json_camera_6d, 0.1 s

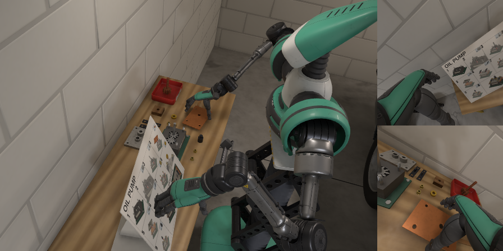R 45 -58 1707, -16 81 57, -90 -36 25, 96, tips 15 -12 123, 21 106 124, 4 106 126, -12 106 122, -28 104 102. L -16 216 943, -11 74 67, 99 14 0, 96, tips 15 12 123, 21 -106 124, 4 -106 125, -13 -107 122, -28 -104 102. Base. Camera 1132, 11 -74 -67
{"right": {"position": [0.045, -0.058, 1.707], "rotation": [-0.404, 0.470, -0.785, -0.900, -0.357, 0.250], "gripper": 0.096, "thumb": [0.015, -0.012, 0.123], "index": [0.021, 0.106, 0.124], "middle": [0.004, 0.106, 0.126], "ring": [-0.012, 0.106, 0.122], "little": [-0.028, 0.104, 0.102]}, "left": {"position": [-0.016, 0.216, 0.943], "rotation": [0.091, -0.661, 0.745, 0.990, 0.141, 0.004], "gripper": 0.096, "thumb": [0.015, 0.012, 0.123], "index": [0.021, -0.106, 0.124], "middle": [0.004, -0.106, 0.125], "ring": [-0.013, -0.107, 0.122], "little": [-0.028, -0.104, 0.102]}, "base": [0.000, 0.000, 0.000]}

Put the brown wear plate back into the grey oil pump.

{"right": {"position": [0.045, -0.058, 1.706], "rotation": [-0.407, 0.475, -0.780, -0.900, -0.357, 0.251], "gripper": 0.096, "thumb": [0.015, -0.012, 0.123], "index": [0.021, 0.106, 0.124], "middle": [0.004, 0.106, 0.125], "ring": [-0.012, 0.107, 0.122], "little": [-0.028, 0.104, 0.102]}, "left": {"position": [-0.016, 0.216, 0.943], "rotation": [0.091, -0.661, 0.745, 0.990, 0.141, 0.004], "gripper": 0.096, "thumb": [0.015, 0.012, 0.123], "index": [0.021, -0.106, 0.124], "middle": [0.004, -0.106, 0.125], "ring": [-0.013, -0.107, 0.122], "little": [-0.028, -0.104, 0.102]}, "base": [0.000, 0.000, 0.000]}
